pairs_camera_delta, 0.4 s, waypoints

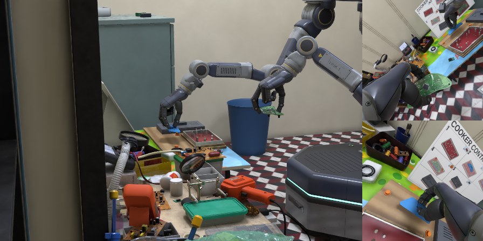R -36 17 2169, 1 97 23, -97 6 -22, 8, tips 15 36 124, 23 59 125, 6 59 125, -10 40 59, -21 40 54. L 290 -37 1891, -2 98 22, 100 0 10, 52, tips 15 -13 124, 23 -79 125, 6 -80 125, -10 -41 62, -22 -40 56. Base. Camera 903, -2 -97 -23

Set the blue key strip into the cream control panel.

R: position x=+94 y=-1 z=+1 rotation rx=-0.2 ry=-1.2 rz=-0.5 grip=-8 thumb thumb_x=+1 thumb_y=+10 thumb_z=-3 index index_x=-1 index_y=-5 index_z=-1 middle middle_x=+0 middle_y=-5 middle_z=-2 ring ring_x=+0 ring_y=+1 ring_z=-2 little little_x=+0 little_y=+2 little_z=-3 | L: position x=+0 y=+0 z=+0 grip=-15 thumb thumb_x=+0 thumb_y=-4 thumb_z=+0 index index_x=+0 index_y=+2 index_z=+0 middle middle_x=+0 middle_y=+1 middle_z=+0 ring ring_x=+0 ring_y=+0 ring_z=+0 little little_x=+0 little_y=+0 little_z=+0 | base forward=+0 left=+0 turn_left=+0.0
